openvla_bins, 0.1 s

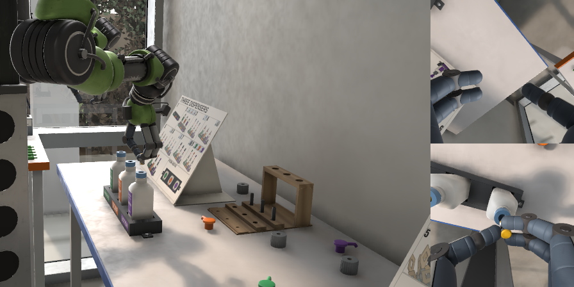R -178 38 1206, 1 98 19, 71 13 -69, 0, tips 0 -9 129, 12 7 131, -12 9 131. L -416 -131 1623, -5 98 20, -90 -13 41, 45, tips 0 32 130, 12 -31 131, -12 -31 131. Base. Camera 464, 5 -98 -20

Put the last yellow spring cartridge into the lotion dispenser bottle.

128 128 128 128 128 128 0 128 128 128 128 128 128 128 128 128 128 128 128 128 128 128 91 128 128 128 128 128 128 128 128 128 128 128 128
